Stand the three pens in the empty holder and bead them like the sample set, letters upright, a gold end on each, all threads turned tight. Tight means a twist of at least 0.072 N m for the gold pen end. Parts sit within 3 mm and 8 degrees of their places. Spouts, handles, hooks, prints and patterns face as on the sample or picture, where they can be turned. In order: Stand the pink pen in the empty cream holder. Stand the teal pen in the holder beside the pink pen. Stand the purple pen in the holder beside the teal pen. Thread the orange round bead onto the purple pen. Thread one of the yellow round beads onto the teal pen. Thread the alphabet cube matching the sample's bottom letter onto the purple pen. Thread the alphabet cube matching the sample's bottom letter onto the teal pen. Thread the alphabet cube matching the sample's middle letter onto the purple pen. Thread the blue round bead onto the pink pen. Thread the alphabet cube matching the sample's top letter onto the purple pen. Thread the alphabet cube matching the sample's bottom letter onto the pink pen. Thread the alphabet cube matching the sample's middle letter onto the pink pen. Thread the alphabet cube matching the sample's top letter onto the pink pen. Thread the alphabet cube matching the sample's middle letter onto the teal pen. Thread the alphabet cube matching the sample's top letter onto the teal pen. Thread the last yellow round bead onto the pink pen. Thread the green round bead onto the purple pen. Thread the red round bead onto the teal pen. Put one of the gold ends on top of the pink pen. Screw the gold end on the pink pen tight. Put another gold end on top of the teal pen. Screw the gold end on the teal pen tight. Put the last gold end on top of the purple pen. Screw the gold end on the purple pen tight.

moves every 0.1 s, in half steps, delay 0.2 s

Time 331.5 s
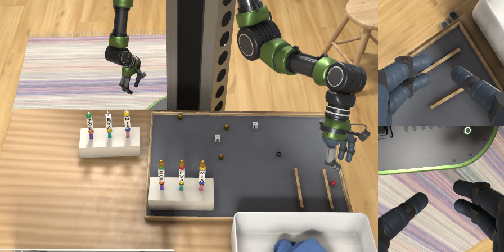C547 R448899686499600500438500421027t500477645i512522647m488522647e446763698 L608776487528595490440509420021t500519646i512481647m488481647e558747575

L521530535503464525500
L520548533503464527500
L518566532503466527500
L513588527502472521500
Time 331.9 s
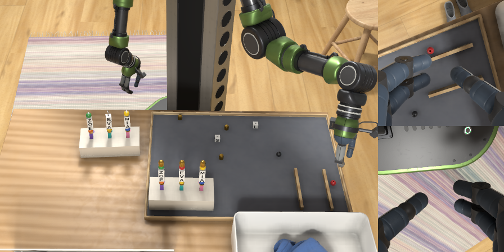C547 R448899686499600500438500421027t500477645i512522647m488522647e446763698 L612780493513599497459503409021t500519646i512481647m488481647e561747577

L508600522501480515500
L501590515501488506500
L500566510500494502500
L498536508
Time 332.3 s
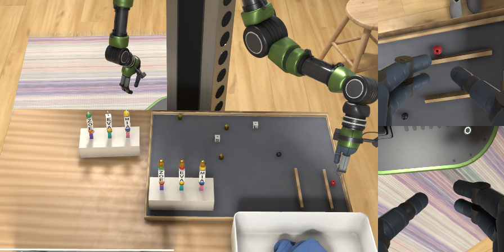C547 R448899686499600500438500421027t500477645i512522647m488522647e446763698 L614796497501600500475500403021t500519646i512481647m488481647e563748580

L499516506
hold
L500500500500500500500
hold
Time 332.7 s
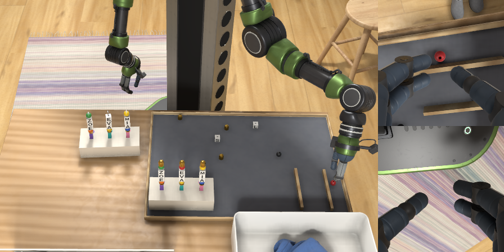C547 R448899686499600500438500421027t500477645i512522647m488522647e446763698 L614803498500600500476500403021t500519646i512481647m488481647e562749581

hold
hold
hold
L500518502t500499500i500502500m500502500
L500536502
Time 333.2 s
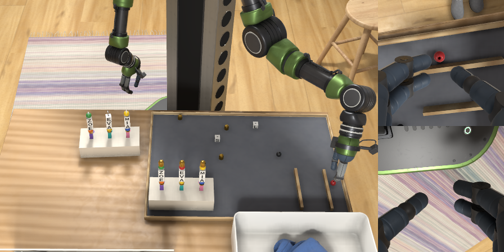C547 R448899686499600500438500421027t500477645i512522647m488522647e446763698 L614803498500600500476500403021t500519646i512481647m488481647e562749581

L500550502
L500550502
L500542502498502500500
L500532502
